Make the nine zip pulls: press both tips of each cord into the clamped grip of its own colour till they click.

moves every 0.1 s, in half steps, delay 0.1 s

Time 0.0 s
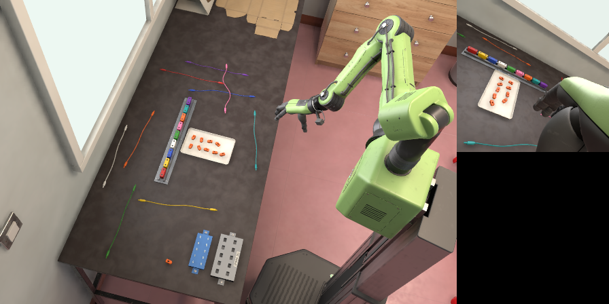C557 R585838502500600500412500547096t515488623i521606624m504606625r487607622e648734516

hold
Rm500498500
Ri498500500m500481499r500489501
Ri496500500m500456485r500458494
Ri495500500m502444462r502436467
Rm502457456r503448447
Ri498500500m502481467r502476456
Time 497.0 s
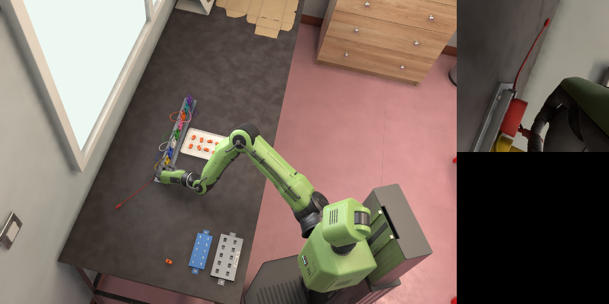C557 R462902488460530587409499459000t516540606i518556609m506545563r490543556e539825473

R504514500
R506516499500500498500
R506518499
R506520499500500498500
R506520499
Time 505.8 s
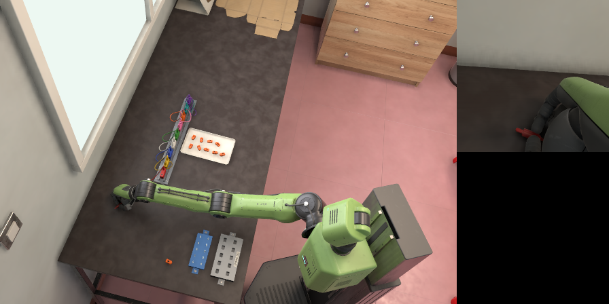C557 R420918447479595479428500569000t518537604i519556606m507543566r490541558e522881434

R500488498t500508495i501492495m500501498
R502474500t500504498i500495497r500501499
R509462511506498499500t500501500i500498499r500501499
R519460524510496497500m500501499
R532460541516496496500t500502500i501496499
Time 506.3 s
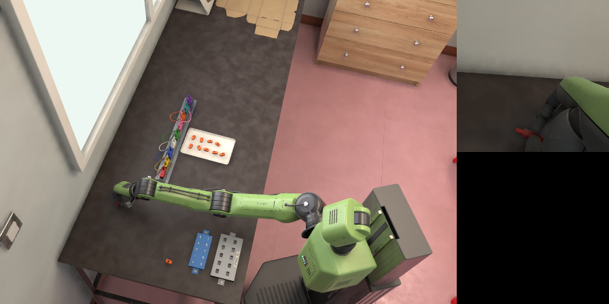C557 R422913448480596481427498569000t518537604i519557606m507544563r490543556e522881435

R546460556522494496500t500504499i501495498
R557458564528494495500t500505499i501494498
R561454566530494497500t500507497i501493497
R565456564532494497500t501509496i502492496
R567456561532494495500t501510495i502491494
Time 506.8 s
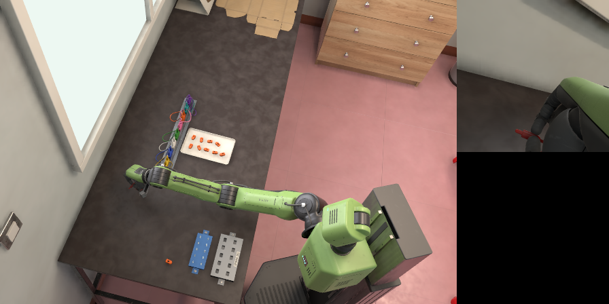C557 R436901465483599503424485563000t518537605i519556607m507545562r490543556e529888446

R569458561534494495500t501511494i502490493
R570458559534496497500t501512493i501488492
R570464553534496497500
R569470547536494496500t502513493i502487491
R569476541536494498500
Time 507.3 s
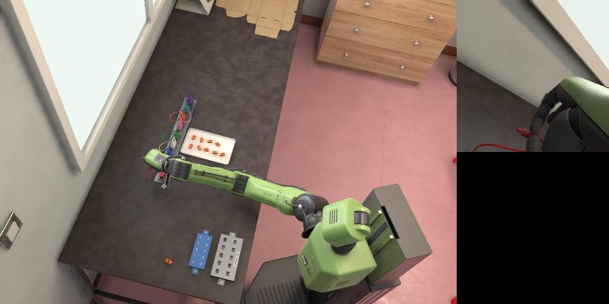C557 R455890481486593533420469552000t518538605i520556607m507545562r490543556e542891463

R568482535536494498500
R565486529536494498500
R563488526536494498500
R558488520536492496500
R552490517534492495500
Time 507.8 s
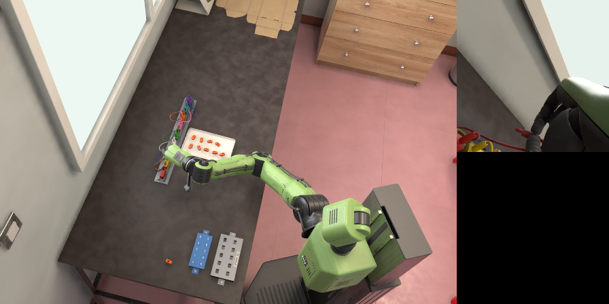C557 R473885491484576562417455533000t518538605i519556607m507545562r490543556e561886483

R546492513534492495500
R539494508533490493500
R528496503533488489500
R516500498533488487500
R501506492531486487500
